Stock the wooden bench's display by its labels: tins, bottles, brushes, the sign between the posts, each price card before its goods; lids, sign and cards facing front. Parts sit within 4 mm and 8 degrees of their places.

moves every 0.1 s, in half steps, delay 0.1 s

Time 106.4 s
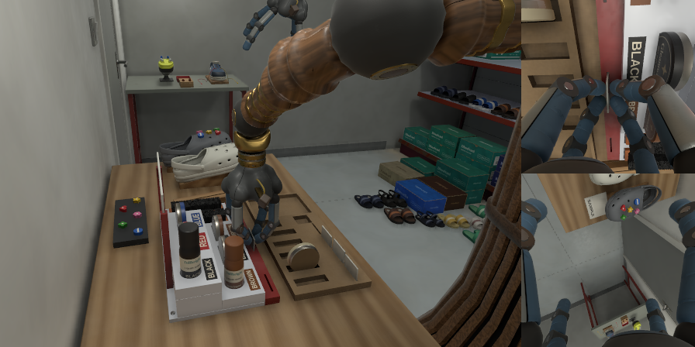C524 R507530563463591516432461562195t500390679i609500679m500609679r391500679e611493616 L497622438501600500448501414015t500517678i518499679m500482679r483500678e532503352

hold
Lt500502501
hold
hold
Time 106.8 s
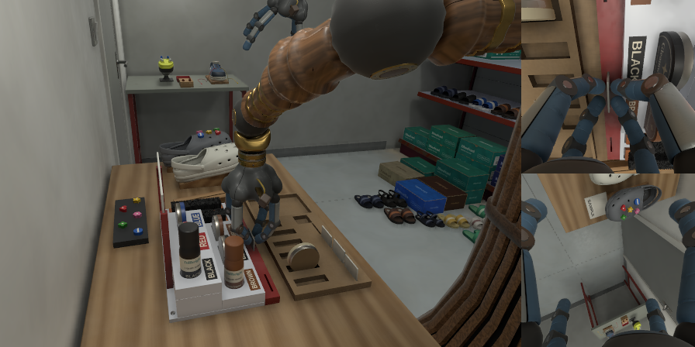C524 R508530563463591516432461562195t500390679i609500679m500609679r391500679e611493616 L498622438501600500448501414018t500519678i519500679m500481679r481500678e532503352

Lt500502502
hold
hold
L501488499
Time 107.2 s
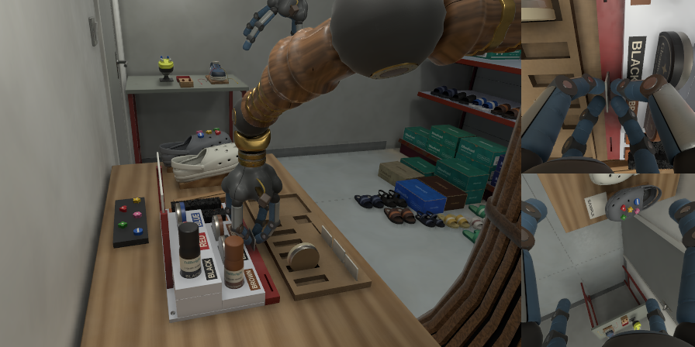C524 R508530563463591516432461562195t500390679i609500679m500609679r391500679e611493616 L498621438501600500448500414017t500518679i519500679m500481679r481500679e532503352

L501476499e497484506
L513470499
L530470502t500499499
L556472505501498499500
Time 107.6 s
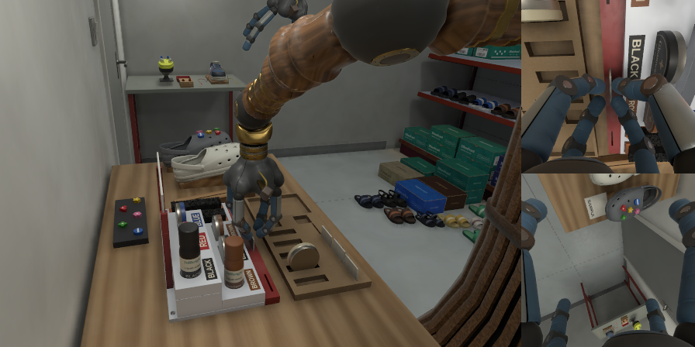C524 R507530563463591516432462562195t500390679i609500679m500609679r391500679e611494616 L499617438501600500448500414019t500520680i519500679m500481679r481500679e532499351

L580480507e503486492
L593486509e502484496
L599490512500498497500e500490500
L601494512500496497500e498498504
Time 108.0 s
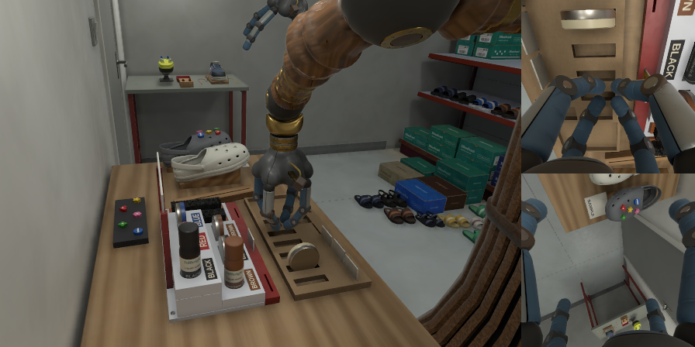C524 R508529563463591516432461562195t500390679i609500679m500609679r391500679e611493616 L517613440501600500449501414018t500519679i519500679m500481679r481500679e533495349

L600498510e498504504
L590502509501498499500e498510504
L578508507e497514506
L551508504e495514510
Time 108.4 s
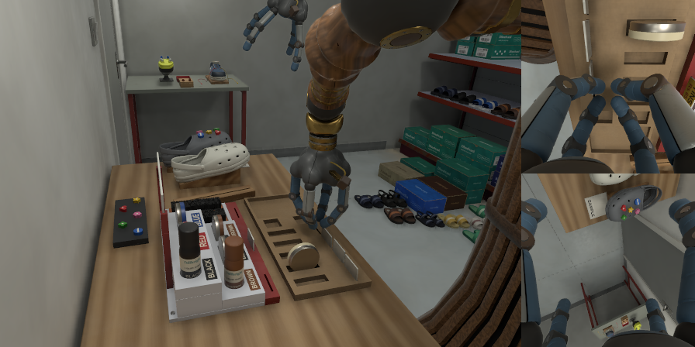C524 R508530563463591516432461562195t500390679i609500679m500609679r391500679e611494616 L537613443502600501451502413018t500519679i519500679m500481679r481500679e533495349

L530512502500500497500e497516508
L513510499e498510504
L504502499
hold
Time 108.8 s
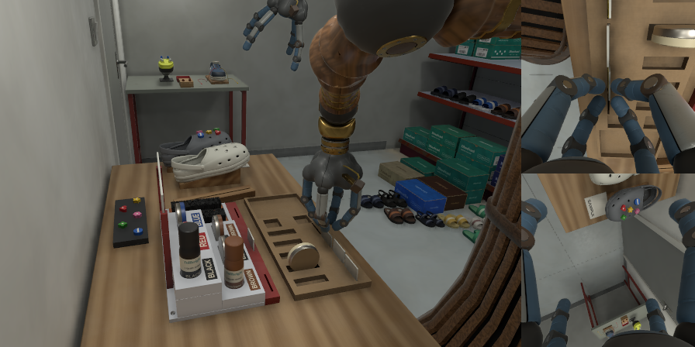C524 R507530563463591516432461562195t500390679i609500679m500609679r391500679e611493616 L543615443503600501451502413018t500519679i519500679m500481679r481500679e532497350

hold
L500508497502500496500
L497518497503500494500
L497524497502498496500
L500526497t500497500i497500500m500503500r502500500
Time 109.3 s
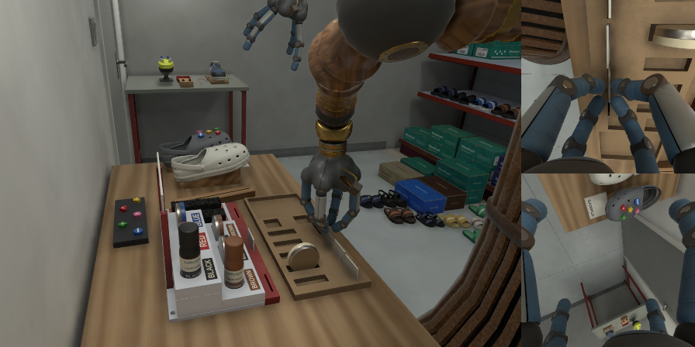C524 R508530563463591516432461562195t500390679i609500679m500609679r391500679e611493616 L542617444506600502451504413018t500519679i519500679m500481679r481500679e532499349

L503518497t500495500i495500500m500505500r504500500
L503508497t500495500i495500500m500505500r505500500
Lt500495500i494500500m500506500r505500500
L501500499t500495500i494500500m500506500r505500500
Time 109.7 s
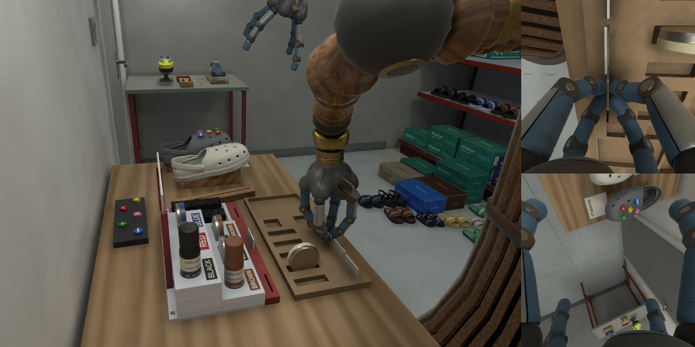C524 R507530563463591516432461562195t500390679i609500679m500609679r391500679e611493616 L542621443506600502452505412011t500515679i515500679m500485679r484500679e533502350

L501500499t500500499i499500499m500501499r505500500
Lt500496498i493501496m500507496r506500497
Lt500488492i482501488m499518488r516499489
Lt500481488i472501481m499527481r524499482
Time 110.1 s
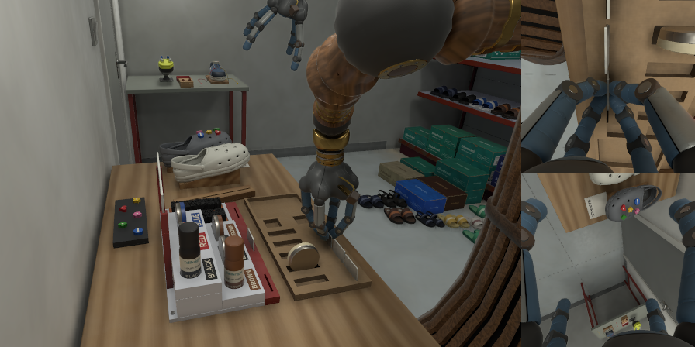C524 R508530563463591516432461562195t500390679i609500679m500609679r391500679e611493616 L542621443506600502452505412007t500514679i514500680m501487680r487501680e532502350

Lt500480487i471501480m499529480r526499481
hold
L501496499r525499483
L501486499
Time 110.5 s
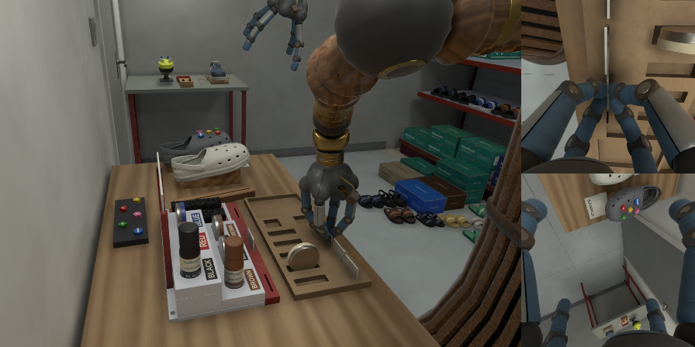C524 R508530563463591516432461562195t500390679i609500679m500609679r391500679e611493616 L542621443506600502452505412002t500511678i511499678m501489678r489501677e532502350

L500470497501500501500
L497446491503500509500e503458486
L492428486505500517500e509438475
L485430475506500527500
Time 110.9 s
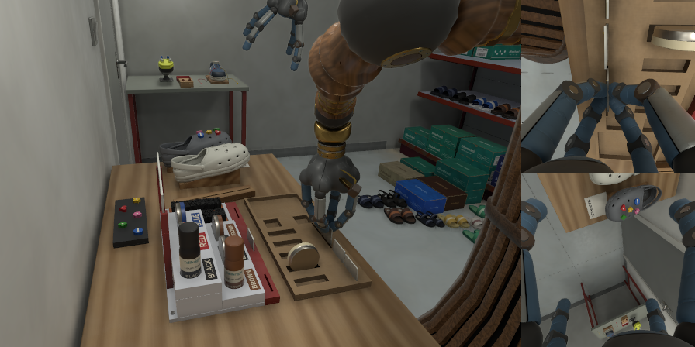C524 R507530563463591516432461562195t500390679i609500679m500609679r391500679e611493616 L541615443504600503452504412002t500511678i511499678m501489678r489501677e533497348

L476444462507500531500
L462458448506500530500
L450472435505500526500
L440486427504500516500e540470432
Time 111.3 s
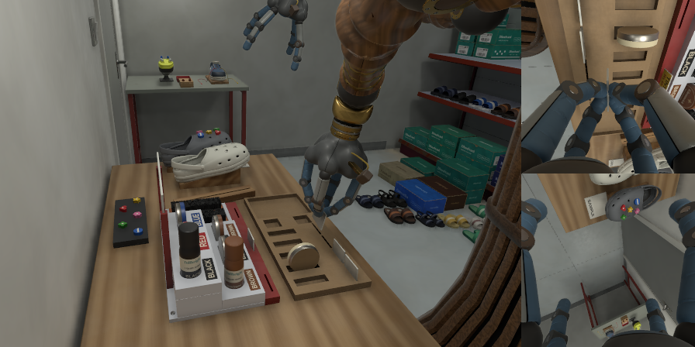C524 R508530563463591516432461562195t500390679i609500679m500609679r391500679e611493616 L535602435482598507452498412002t500511678i511499678m501489678r489501677e538486337

L435498421e542470436
L433508423500500494500e535474453
L435516424498500486500
L437524430496500479500
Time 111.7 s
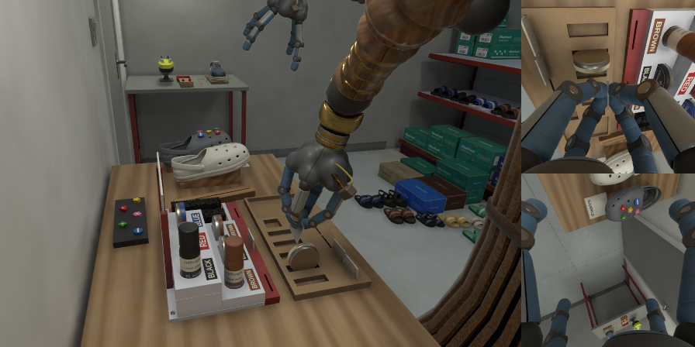C524 R508530563463591516432461562195t500390679i609500679m500609679r391500679e611493616 L520601419477597509452497412002t500511678i511499678m501489678r489501677e547479323

L444534440495500474500i472502481m499527482r525498483
L459546456495500477500
L475552471496500484500
L489544485497500491500e485534514
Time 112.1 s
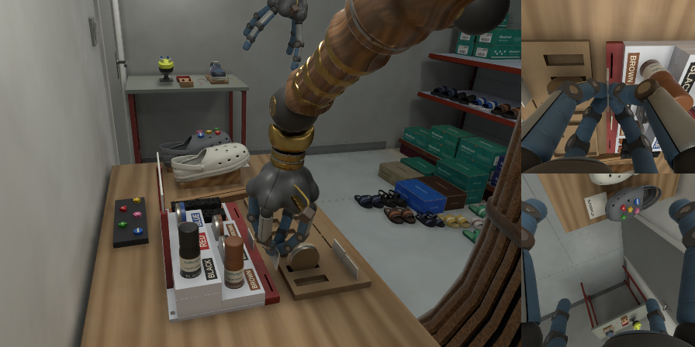C524 R507530563463591516432461562195t500390679i609500679m500609679r391500679e611493616 L508609406495600506452503413002t500511678i511499678m501489678r489501677e548481322

L500530494
L504514499
hold
hold
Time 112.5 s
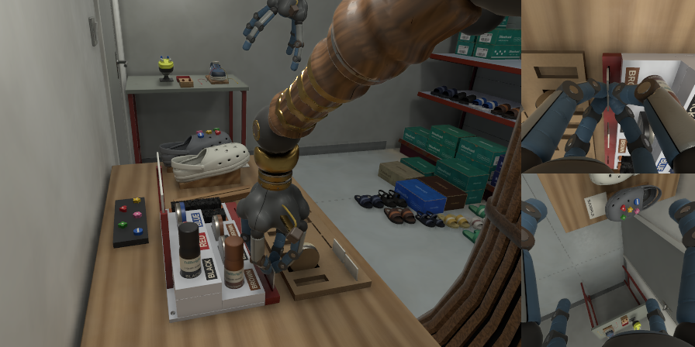C524 R507530563463591516432461562195t500390679i609500679m500609679r391500679e611493616 L507616404499600505452504412002t500511678i511499678m501489678r489501677e546487323

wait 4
L501500499
hold
Lt501482488i472503480r525497482
L501498499
hold
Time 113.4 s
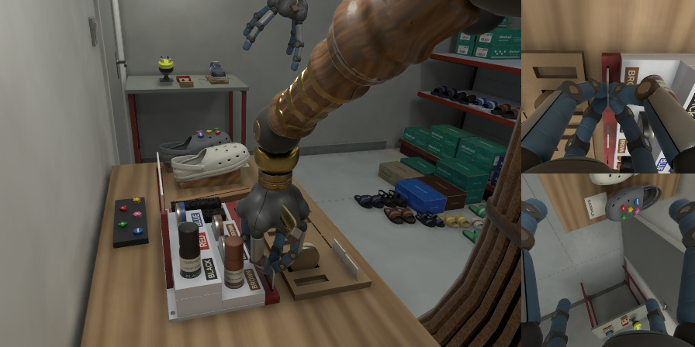C524 R507530563463591516432461562195t500390679i609500679m500609679r391500679e611493616 L507617404499600505452504412002t500511678i511500678m501489678r489501677e546487323

L501500499
L501504499500502500500
L503508500
L503510500
L501510499
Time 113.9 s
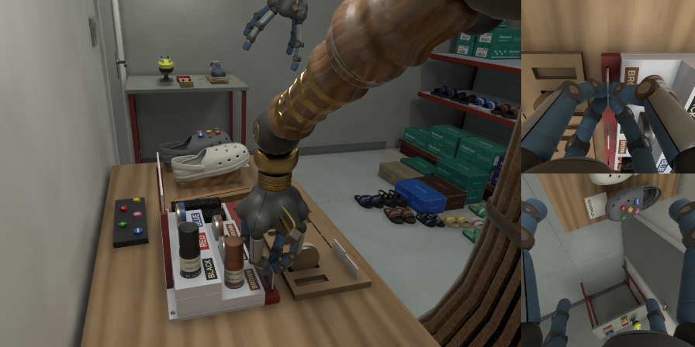C524 R508530563463591516432461562195t500390679i609500679m500609679r391500679e611493616 L507617404499600505451504413002t500511678i511500678m501489678r489501677e546488324

L501508499
hold
hold
L501508501494500500500
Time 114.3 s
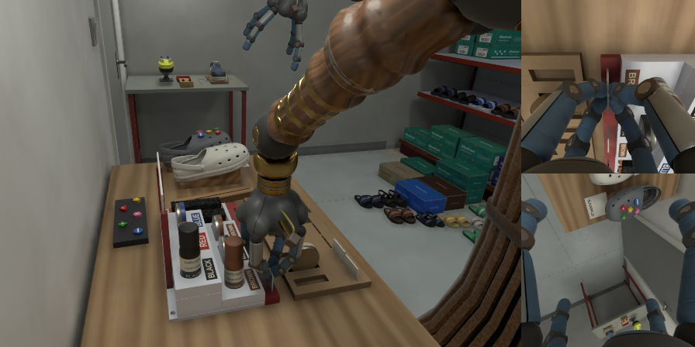C524 R507530563463591516432461562195t500390679i609500679m500609679r391500679e611493616 L507619404499600505451504413002t500511678i511500678m501489678r489501677e546489324

L501516504490500498500t501486492i478503486m499521487r519497488
L501512501493500498500t500495497i492501496m500507496r507499496
L501506499t500501500i501500500m500499500r499500500
Lt500501500i501500500r499500500
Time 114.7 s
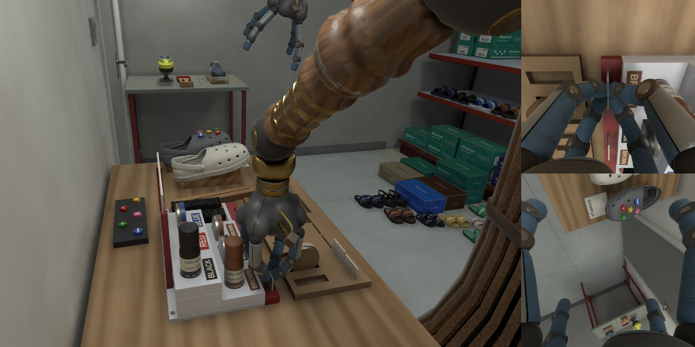C524 R507530563463591516432461562195t500390679i609500679m500609679r391500679e611493616 L507622405500600500451500413003t500512678i512500678m501489678r489501678e543490328

L504502499t500502499i501500499m500499499r498500499
Lt500502499i502501499m500499499r498500499
Lt500505500i504501500m500495500r496500500
Lt500506501i505501500m499495500r495499501
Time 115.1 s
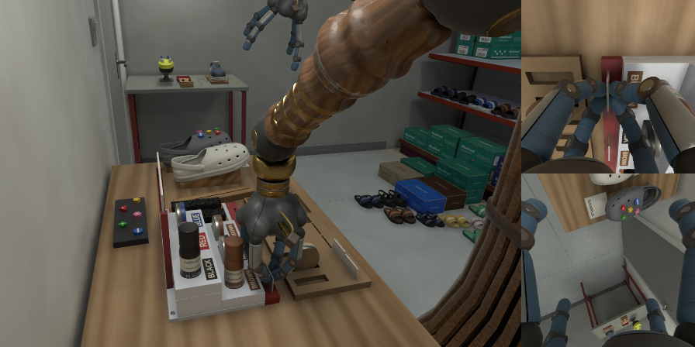C524 R508530563463591516432461562195t500390679i609500679m500609679r391500679e611493616 L507622405500600500451500413008t500514678i514499678m501486678r486501677e543490328

hold
Lr496499501
Lt500503502r497499502
Lr497500502
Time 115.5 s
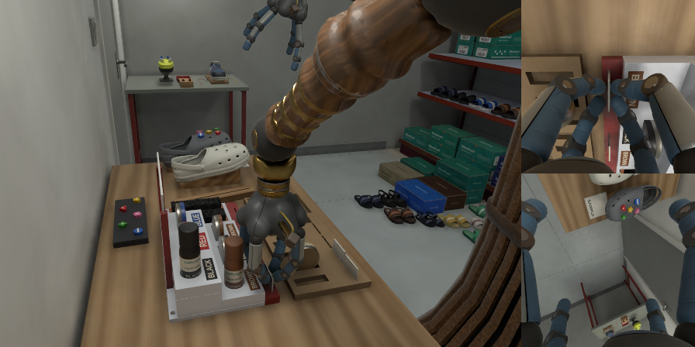C524 R508530563463591516432461562195t500390679i609500679m500609679r391500679e611493616 L507622405500600500451500413017t500518678i519500678m500482678r482500678e543490328

hold
hold
hold
L500486497t500503502r497501501
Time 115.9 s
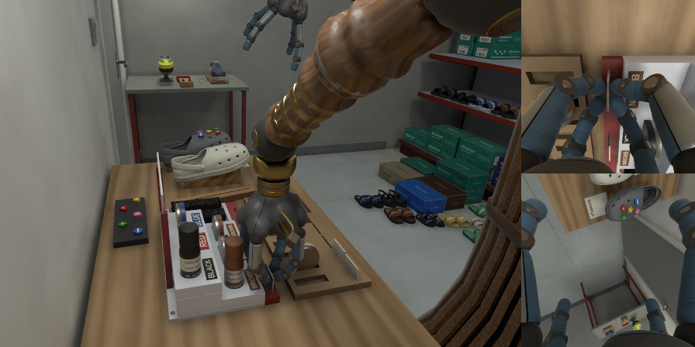C524 R508530563463591516432461562195t500390679i609500679m500609679r391500679e611493616 L507622405500600500451500413017t500518678i519500678m500482678r481499679e543490328

L503470497e501476501
L513454499501500507500r500501500
L524444502504500516500t500499499r501500499
L542452504505500523500t500498499
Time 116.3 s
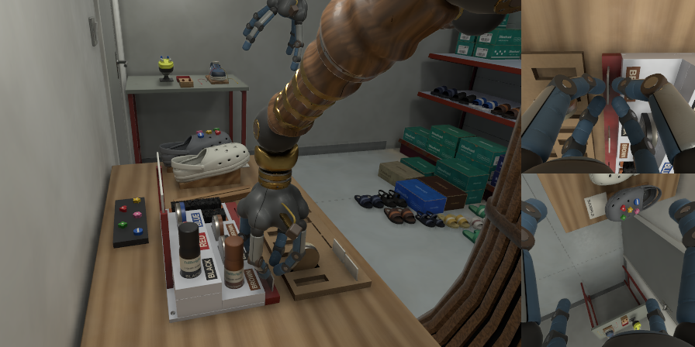C524 R507530563463591516432461562195t500390679i609500679m500609679r391500679e611493616 L508616405498600500451499413020t500521680i519500678m500482678r479500680e544485327

L559468508506500530500t500498499r501500500
L577484512506500527500r501500500
L590494517505500517500m500499501
L597504519503500506500e500532492
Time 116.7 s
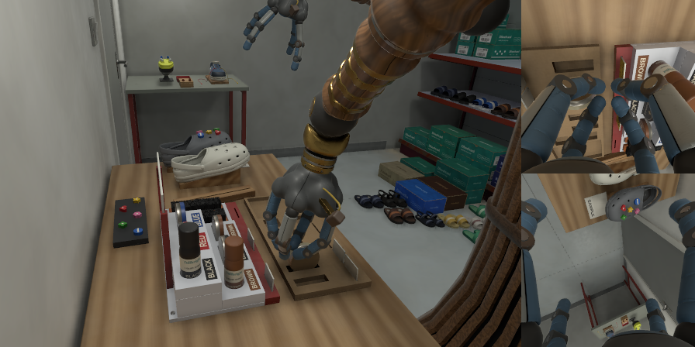C524 R508529563463591516432461562195t500390679i609500679m500609679r391500679e611493616 L519608407478597504452493413018t500519679i519500678m500482678r480500679e550480320

L594512519499500493500e487526512
L582514517496500479500e481512523
L566514515495500469500e478498532
L556514513495500469500
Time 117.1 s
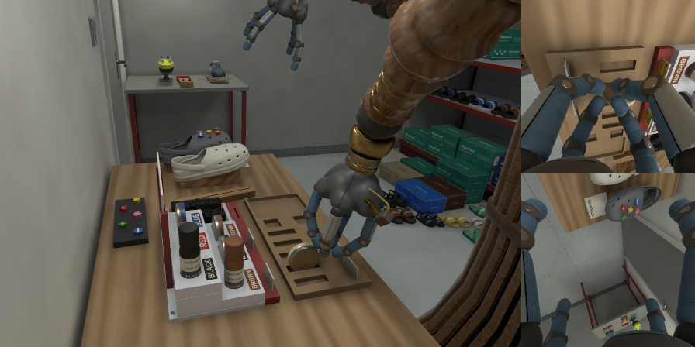C524 R508530563463591516432461562195t500390679i609500679m500609679r391500679e611493616 L539610412482598504452495413019t500519679i519500678m500480679r481500679e548485321

L548516510495500472500
L535518505498500480500
L521516502499500490500
L513510499
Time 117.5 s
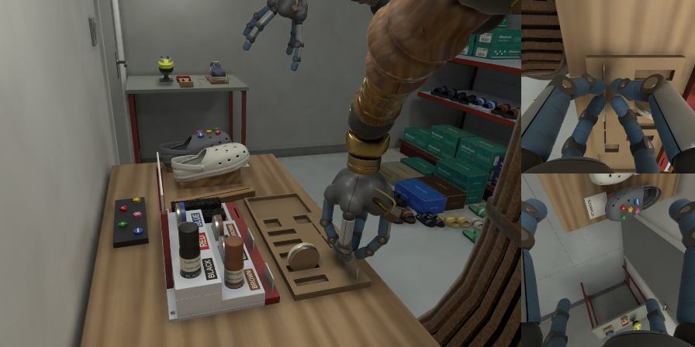C524 R507530563463591516432461562195t500390679i609500679m500609679r391500679e611493616 L550614414501600501451501413019t500519679i519500678m500480679r481500679e545487326

hold
hold
hold
L499506499502500496500
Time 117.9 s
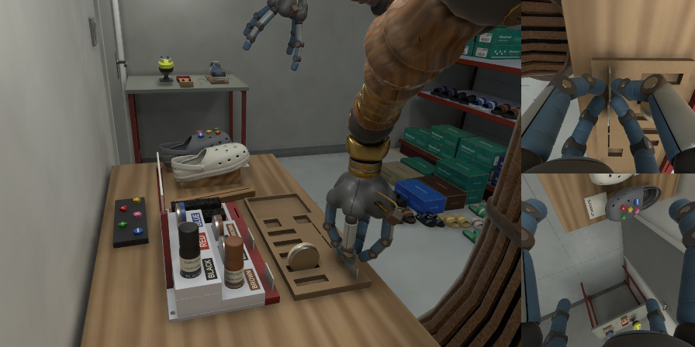C524 R508530563463591516432461562195t500390679i609500679m500609679r391500679e611493616 L551615414503600501451502413019t500519679i519500678m500480679r481500679e544488326

L496514498503500494500
L496524498502500496500
L499528499t500497500i498500501m500504500r503500500e494520505
L501520499t500495500i496500501m500506500r505500500e496514504
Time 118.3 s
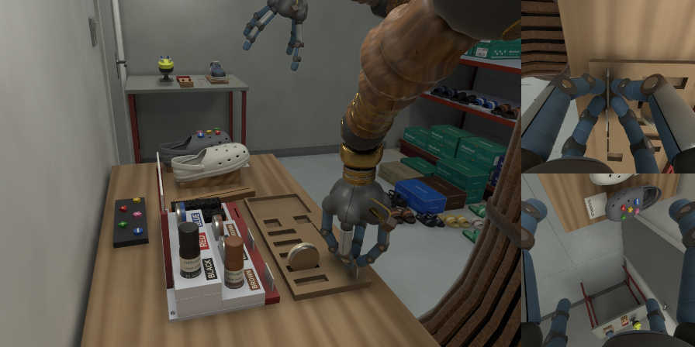C524 R508530563463591516432461562195t500390679i609500679m500609679r391500679e611493616 L550619414506600502451504413019t500519679i519500678m500480679r481500679e544491326

L501508499t500495500m500506499r505500500e497504503
Lt500494500i494500500m500507500r506500500
Lt500494499i494500499m500506499r506500499
L503500497t500499499i496500499m500501499r504500499
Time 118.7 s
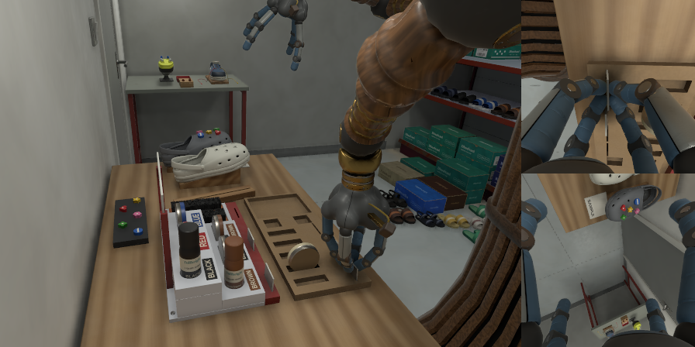C524 R508530563463591516432461562195t500390679i609500679m500609679r391500679e611493616 L550621414506600502451504413008t500513680i515500680m500486680r486500680e543492327

Lt500493495i488500493m499512492r511500493
Lt500485491i478501486m499522485r521500486
Lt500480487i471501479m499530479r528499480
Li473501481m499528481
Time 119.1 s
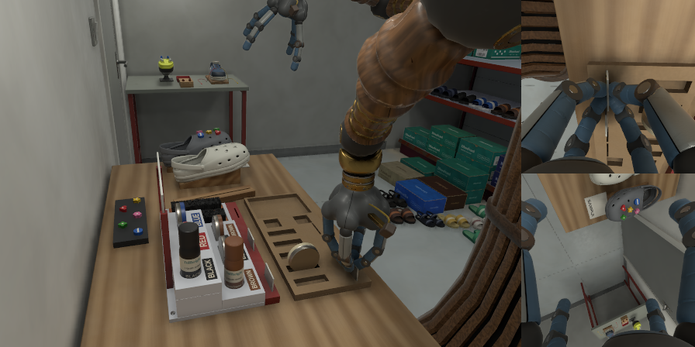C524 R507530563463591516432461562195t500390679i609500679m500609679r391500679e611493616 L550621414506600501451504413003t500511678i512499679m501488678r489501678e543493327

hold
L501496499
L501486499r526499482
L499470499501500501500
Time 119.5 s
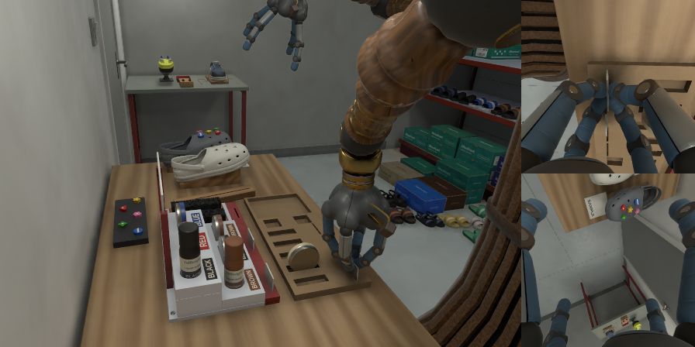C524 R507530563463591516432461562195t500390679i609500679m500609679r391500679e611493616 L550621414506600501451504413002t500511678i511499678m501489678r489501678e543492327

L496446501504500507500
L491426508507500513500
L481430521509500522500e511456495
L468444533510500529500
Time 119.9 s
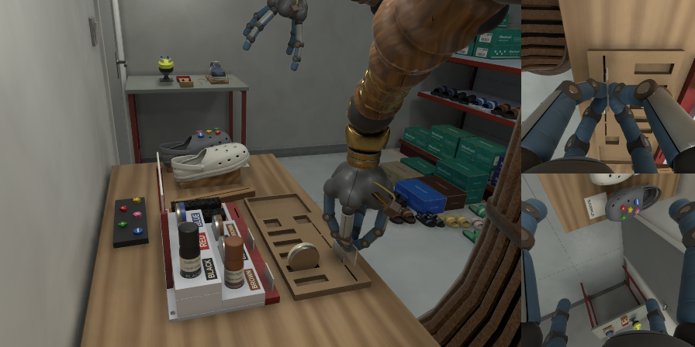C524 R508530563463591516432461562195t500390679i609500679m500609679r391500679e611493616 L548608416498600505451504413002t500511678i511499678m501489678r489501678e546485324

L460464543512500533500i474503481
L453482549513498534500
L444496555513498532500
L437506562512500527500
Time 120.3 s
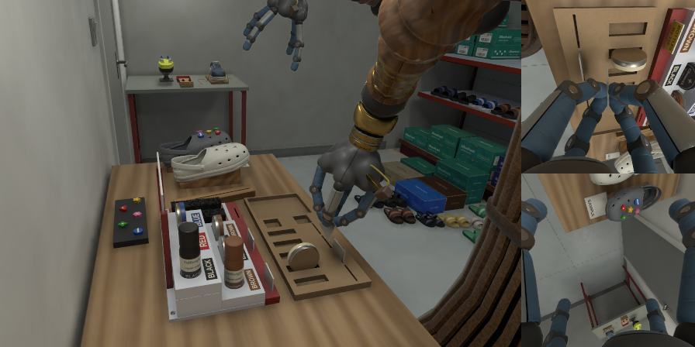C524 R508530563463591516432461562195t500390679i609500679m500609679r391500679e611493616 L537601427475596513451499413002t500511678i511499678m501489678r489501678e545484325

L431512567506500519500
L428514570i474503482r526498482e461520567
L428512570
L427512568500500500500
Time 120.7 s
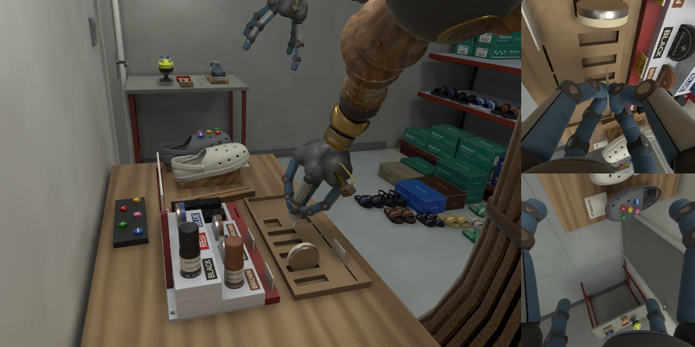C524 R507529563463591516432461562195t500390679i609500679m500609679r391500679e611493616 L521604442465592517452498412002t500511678i511499678m501489678r489501678e539492335

L427514568497500491500
L427512568495500483500
L430510566492502477500
L433510563490502471500
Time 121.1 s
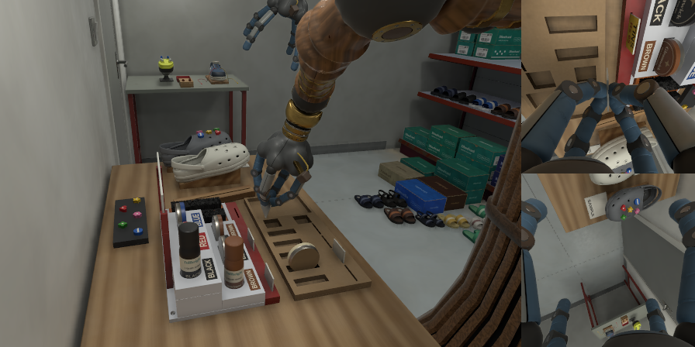C524 R508530563463591516432461562195t500390679i609500679m500609679r391500679e611493616 L505607457474596513452499413002t500511678i511499678m501489678r489501678e532493352

L434512562491500470500
L439514557491500473500
L450518549494500481500
L461522537497500491500e495534571
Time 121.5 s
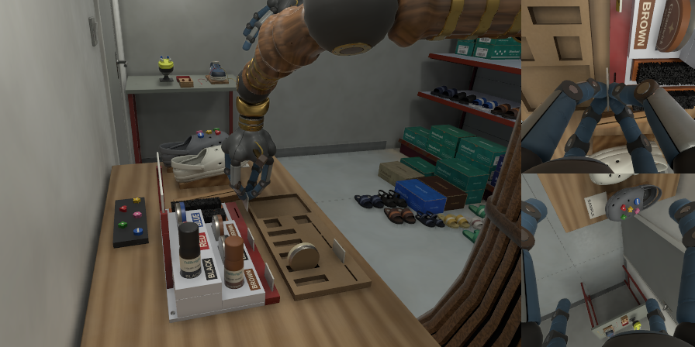C524 R507530563463591516432461562195t500390679i609500679m500609679r391500679e611493616 L491611471496600506451503413002t500511678i511499678m501489678r489501678e527499372

L477524519500500497500i474504482m498527482r526497482
L491520505
L499512499
hold
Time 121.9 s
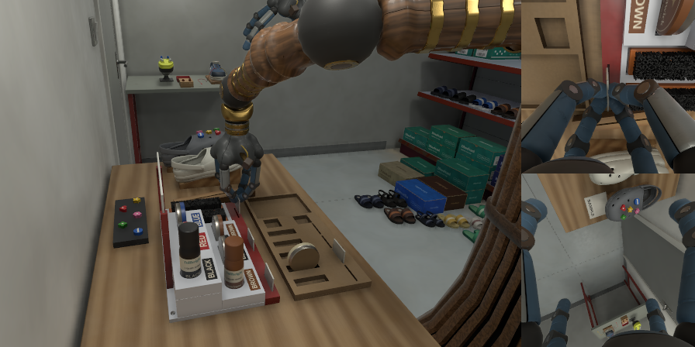C524 R507530563463591516432461562195t500390679i609500679m500609679r391500679e611493616 L487616475499600505451504413002t500511678i511499678m501489678r489501678e527505382

hold
hold
L503504500498500504500
L501508499497502506500
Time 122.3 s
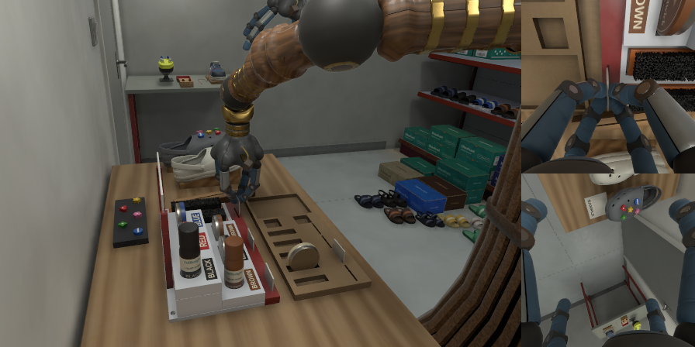C524 R508530563463591516432461562195t500390679i609500679m500609679r391500679e611493616 L487616475498600505451504413002t500511678i511499678m501489678r489501678e527506382

L501510499
L501510499499500501500
L501508499i474505482m497527481r526496482
L501504499
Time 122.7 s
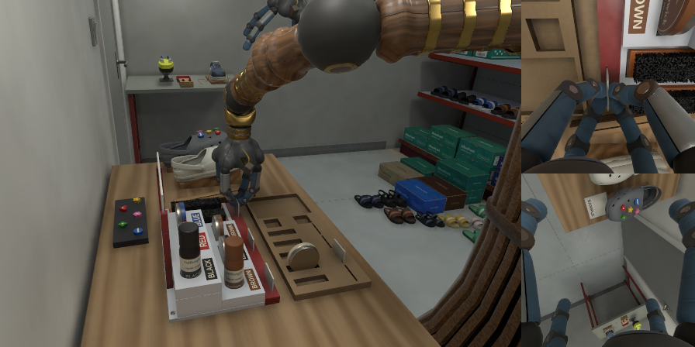C524 R508530563463591516432461562195t500390679i609500679m500609679r391500679e611493616 L487619475496600503450501413002t500511678i511499678m501489678r489501678e527506384

L503502497
hold
hold
hold
L500504500494500500500
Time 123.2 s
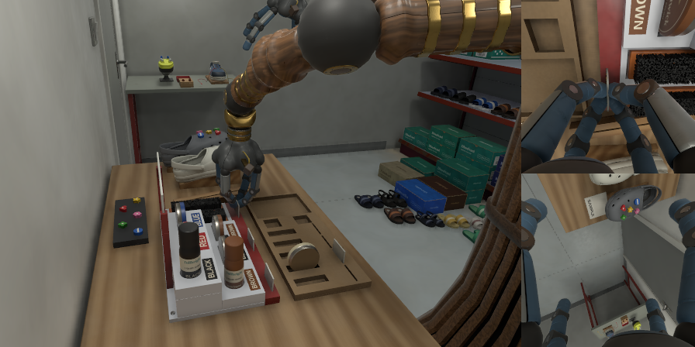C524 R507530563463591516432461562195t500390679i609500679m500609679r391500679e611493616 L487620475496600503451501413002t500511678i511499678m500489678r489501678e527507384

L500510503490500498500t500486491i480504487m497521486r520497486
L503510503493500498500t500495497i493502496m499507496r507499496
L503506500t500501500i501500500m500499500r499500500
Lt500501500i501500500m500499500r499500500
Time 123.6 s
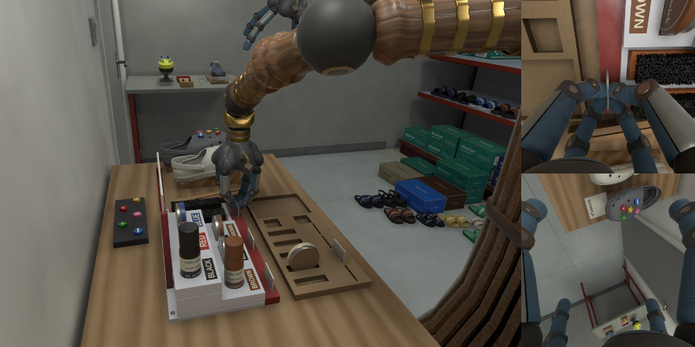C524 R508530563463591516432461562195t500390679i609500679m500609679r391500679e611493616 L486622476498600499450498413003t500511678i512499678m501489678r489501678e527508388

Lt500502500i501500500m500499500r498500500
Lt500502499i502501499m499498499r498500499
Lt500505500i504501500m499496500r495499500
Lt500506500i504501500m499495500r494499500
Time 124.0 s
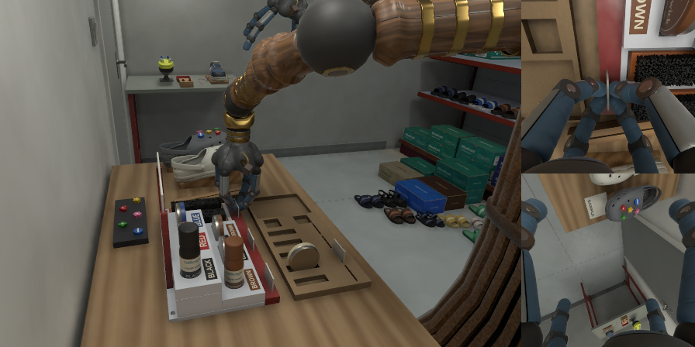C524 R508530563463591516432461562195t500390679i609500679m500609679r391500679e611493616 L486622475497600499451498413008t500514678i514499679m501486679r486501678e527508388

Li504501501m499495501r495499501
Lt500502501r498500501
Lm500499500
L501494499
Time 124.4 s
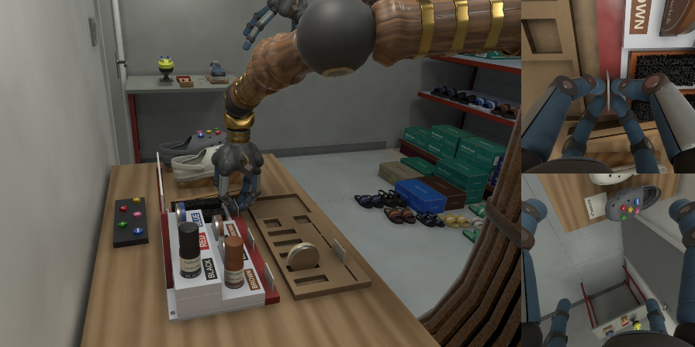C524 R507530563463591516432461562195t500390679i609500679m500609679r391500679e611493616 L486622476497600499451498413019t500520678i518500679m500481679r481500678e527508388

L501482499t500499500
L503464497501500501500e497476500
L512436492508500512500e497444465
L522410485515500525500t500503500i503500500m500497500r497500500
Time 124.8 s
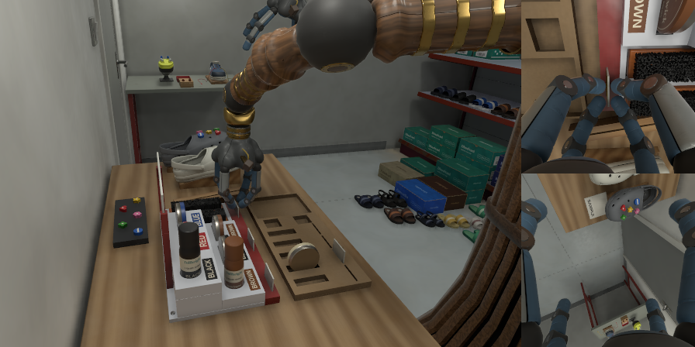C524 R507530563463591516432461562195t500390679i609500679m500609679r391500679e611493616 L486618476497600499451498413018t500519679i519500679m500481679r481500679e527505388

L536400477520500530500t500508500i508500500m500491500r492500500
L545404475520500530500t500513500i514500500m500486500r486500500
L546414473519500526500t500517500i517500500m500483501r483500500e517438424
L545428475516502523500t500518500i519500500m500481501r481500500e519446436
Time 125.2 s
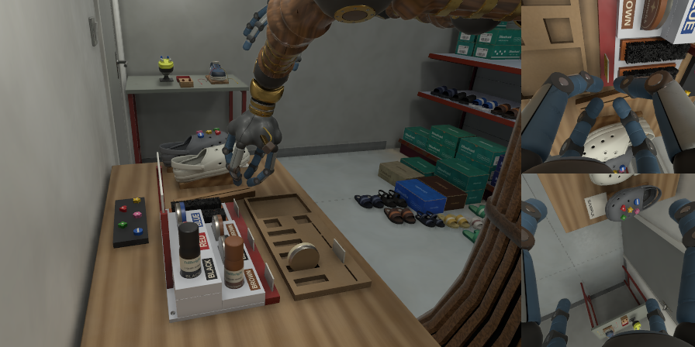C524 R508529563463591516432461562195t500390679i609500679m500609679r391500679e611493616 L492598472476596512451498413032t500526679i525500679m500475678r475500679e528488369

L533454480512502519500t500513500i514500500r486500500
L522480488507500510500
L510496493503500503500
hold
